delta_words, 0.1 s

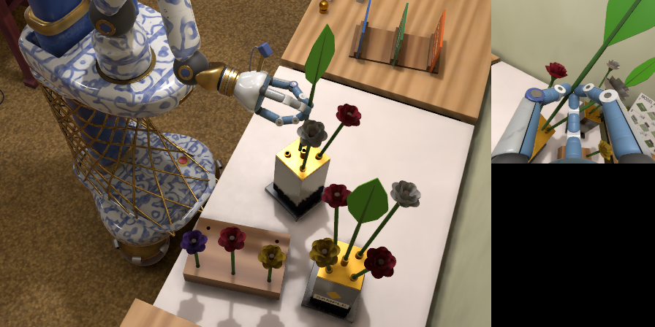R 118 867 685, 93 14 -33, -34 0 -94, 5, tips 0 -12 146, 7 6 145, -7 6 144. Base. Camera 1239, 0 84 54, 100 0 0

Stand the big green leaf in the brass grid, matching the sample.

R right 9 down 6 away 9 ccw 3 close 5t500506497i496496498m503497498
